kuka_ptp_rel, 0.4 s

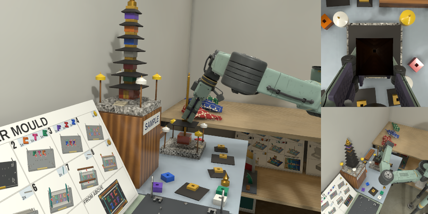R joints -56 103 80 125 98 86 100, 703 -39 151, 41 7 -91, 16 -99 0, 27. Torso joints 609. Base. Camera 300 1048 427, 43 -88 -21, -89 -45 5

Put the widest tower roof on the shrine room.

PTP_REL {A1 0.33, A2 -2.07, A3 4.91, A4 1.20, A5 4.73, A6 -2.37, A7 -1.79}
GRIP(17.6)
